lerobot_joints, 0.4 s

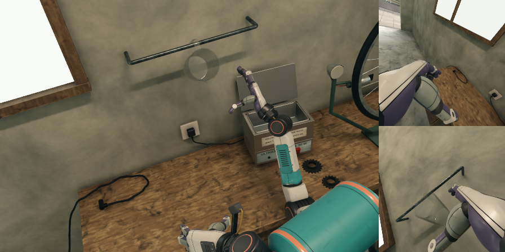R joints 34 26 42 107 48 -37 36, 526 -558 460, 96 24 16, 11 -82 56, 93, tips 15 -37 105, 21 130 99, 4 132 103, -12 133 100, -32 124 77. L joints 103 30 -48 141 71 -111 153, 370 -1 450, 38 -74 -56, -84 -53 13, 93, tips 15 10 122, 21 -103 119, 4 -105 123, -13 -106 119, -28 -101 98. Torso joints 413. Camera 43 441 1220, 45 -63 -63, -88 -46 -16
{"right_j1.pos": 33.6, "right_j2.pos": 26.1, "right_j3.pos": 42.0, "right_j4.pos": 106.8, "right_j5.pos": 48.1, "right_j6.pos": -36.5, "right_j7.pos": 36.1, "right_grip.pos": 100, "right_thumb_x.pos": 14.7, "right_thumb_y.pos": -36.9, "right_thumb_z.pos": 105.1, "right_index_x.pos": 20.8, "right_index_y.pos": 130.4, "right_index_z.pos": 99.5, "right_middle_x.pos": 4.1, "right_middle_y.pos": 132.2, "right_middle_z.pos": 103.0, "right_ring_x.pos": -12.3, "right_ring_y.pos": 132.6, "right_ring_z.pos": 99.8, "right_little_x.pos": -32.1, "right_little_y.pos": 123.8, "right_little_z.pos": 76.9, "left_j1.pos": 102.5, "left_j2.pos": 30.3, "left_j3.pos": -48.0, "left_j4.pos": 141.0, "left_j5.pos": 70.9, "left_j6.pos": -111.4, "left_j7.pos": 152.8, "left_grip.pos": 100, "left_thumb_x.pos": 15.0, "left_thumb_y.pos": 9.7, "left_thumb_z.pos": 122.0, "left_index_x.pos": 21.3, "left_index_y.pos": -103.4, "left_index_z.pos": 119.1, "left_middle_x.pos": 4.0, "left_middle_y.pos": -104.9, "left_middle_z.pos": 122.9, "left_ring_x.pos": -12.6, "left_ring_y.pos": -105.6, "left_ring_z.pos": 119.4, "left_little_x.pos": -28.4, "left_little_y.pos": -101.5, "left_little_z.pos": 98.4, "t1.pos": 412.9}

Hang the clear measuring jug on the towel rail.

{"right_j1.pos": 33.5, "right_j2.pos": 26.1, "right_j3.pos": 42.1, "right_j4.pos": 107.0, "right_j5.pos": 48.0, "right_j6.pos": -36.6, "right_j7.pos": 36.2, "right_grip.pos": 100, "right_thumb_x.pos": 14.5, "right_thumb_y.pos": -36.9, "right_thumb_z.pos": 104.6, "right_index_x.pos": 20.7, "right_index_y.pos": 130.6, "right_index_z.pos": 99.3, "right_middle_x.pos": 4.1, "right_middle_y.pos": 132.4, "right_middle_z.pos": 102.9, "right_ring_x.pos": -12.2, "right_ring_y.pos": 132.7, "right_ring_z.pos": 99.7, "right_little_x.pos": -32.2, "right_little_y.pos": 123.8, "right_little_z.pos": 76.7, "left_j1.pos": 102.5, "left_j2.pos": 30.2, "left_j3.pos": -48.1, "left_j4.pos": 140.8, "left_j5.pos": 70.8, "left_j6.pos": -111.3, "left_j7.pos": 152.6, "left_grip.pos": 100, "left_thumb_x.pos": 15.0, "left_thumb_y.pos": 9.7, "left_thumb_z.pos": 122.0, "left_index_x.pos": 21.3, "left_index_y.pos": -103.4, "left_index_z.pos": 119.1, "left_middle_x.pos": 4.0, "left_middle_y.pos": -104.9, "left_middle_z.pos": 122.9, "left_ring_x.pos": -12.6, "left_ring_y.pos": -105.6, "left_ring_z.pos": 119.4, "left_little_x.pos": -28.4, "left_little_y.pos": -101.5, "left_little_z.pos": 98.4, "t1.pos": 412.9}
